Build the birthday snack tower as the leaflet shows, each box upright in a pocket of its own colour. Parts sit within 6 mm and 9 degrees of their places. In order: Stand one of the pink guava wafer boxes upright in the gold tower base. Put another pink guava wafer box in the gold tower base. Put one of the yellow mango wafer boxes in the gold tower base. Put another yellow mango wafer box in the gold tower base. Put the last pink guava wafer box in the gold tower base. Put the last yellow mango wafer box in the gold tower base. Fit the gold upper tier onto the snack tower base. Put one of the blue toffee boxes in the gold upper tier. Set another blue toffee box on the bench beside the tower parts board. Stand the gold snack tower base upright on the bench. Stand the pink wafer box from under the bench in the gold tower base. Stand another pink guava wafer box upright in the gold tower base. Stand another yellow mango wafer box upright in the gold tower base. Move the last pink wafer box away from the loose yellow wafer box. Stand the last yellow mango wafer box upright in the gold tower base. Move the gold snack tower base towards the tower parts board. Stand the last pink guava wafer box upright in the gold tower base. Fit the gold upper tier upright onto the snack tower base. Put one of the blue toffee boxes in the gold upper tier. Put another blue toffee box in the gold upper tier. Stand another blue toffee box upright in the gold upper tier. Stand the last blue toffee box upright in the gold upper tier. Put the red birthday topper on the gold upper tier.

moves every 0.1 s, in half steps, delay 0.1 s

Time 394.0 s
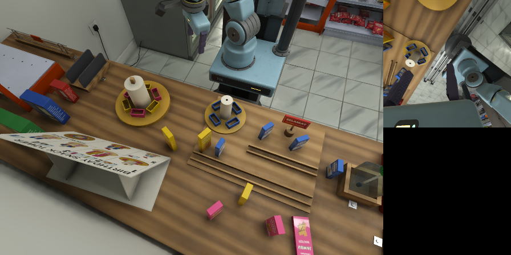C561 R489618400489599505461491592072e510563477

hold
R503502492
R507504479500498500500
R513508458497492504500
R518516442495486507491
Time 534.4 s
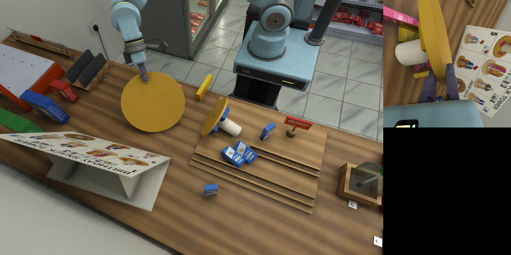C561 R449643377515585449522447418018e492565456

hold
hold
R500488500
R500478500
R502464499
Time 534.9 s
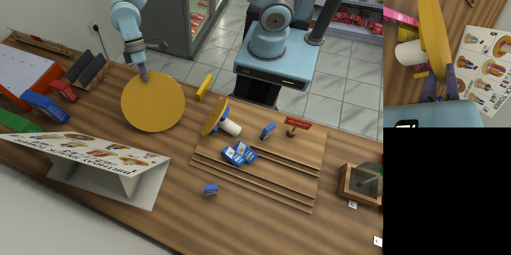C561 R449643377515585449522447418018e492565457

R502456499
R499448503
R497452504
R499456503501500502500
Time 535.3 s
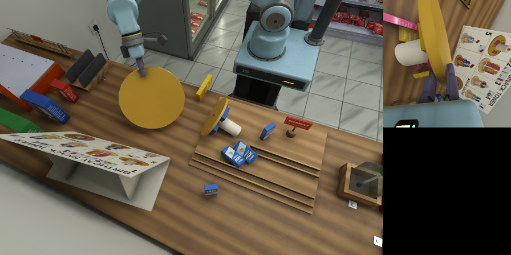C561 R449636377515585450522448418018e496562456

R501462502505500502500e512488496
R501468502505500502500e509490496
R499478503504500503500
R500486500
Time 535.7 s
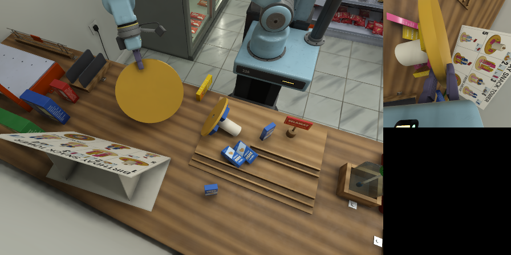C561 R449628377514588454523452415018e498559454

R502490499500500500500
R501492502
hold
hold
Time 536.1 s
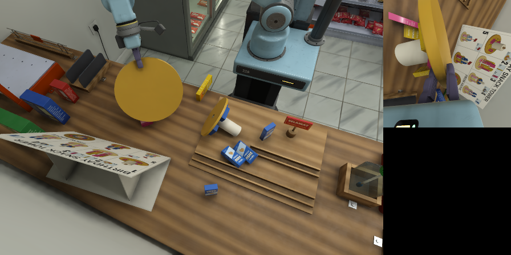C561 R449627377514588455523453415018e499558453

hold
R501486502503500501500
R499476503508500503500
R499468503513500505500
R500468504517500507500
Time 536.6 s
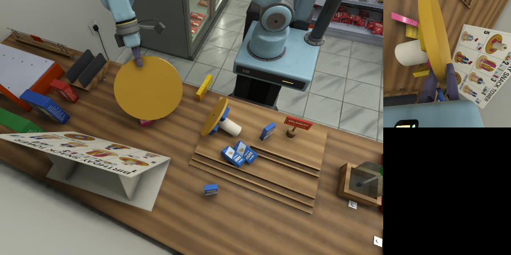C561 R448626378513590459523457413018e500557451

R500468504519500506500
R500470504519498506500
R499474503519498506500
R500478504520496508500
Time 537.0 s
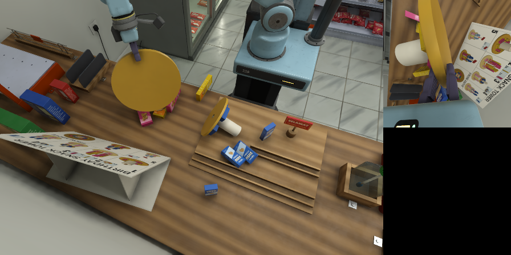C561 R448620378509596473526472408018e504553445

R500478504521494507500
R498482505519494506500
R497486504519492506500
R500490504520488508500
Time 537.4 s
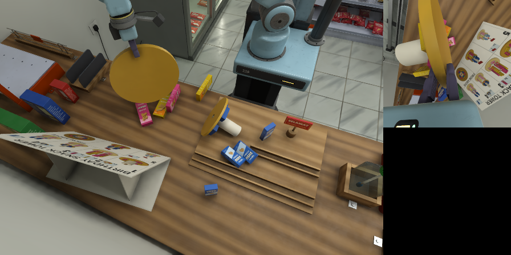C561 R448617379505599489530488405018e506552439

R500492504518486509500
R498494505515486508500
R496494506517486507500
R496494506517484507500
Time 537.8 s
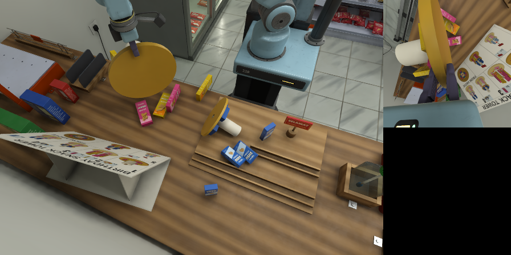C561 R448616380500600501539501408018e507552434

R496492506513480507500
R495492512510480506500
R495492512510480506500
R492494511510478506500
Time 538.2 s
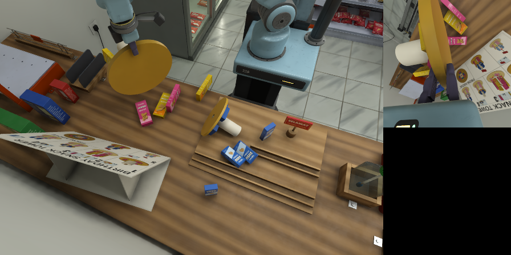C561 R446616382495599510552511415018e507552433

R492494511508478507500
R492492511507478505500
R493492513507478505500
R491492513507478505500
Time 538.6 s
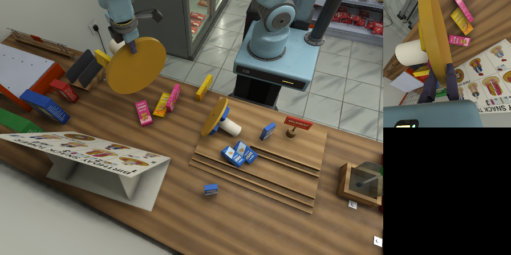C561 R445616384491599512565516425018e508551433

R491492513507478505500e498500514
R491492513505480506500e496500515
R489494514504480504500e502498513
R491494513504478504500e504496509
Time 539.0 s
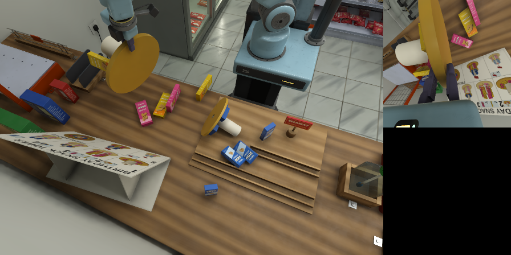C561 R442616387486598513576519438018e507552436

R488494512505476506500e504494509
R489492514504478507500e504494509
R489492514503478505500e505496511
R490492516503478505500e505496511
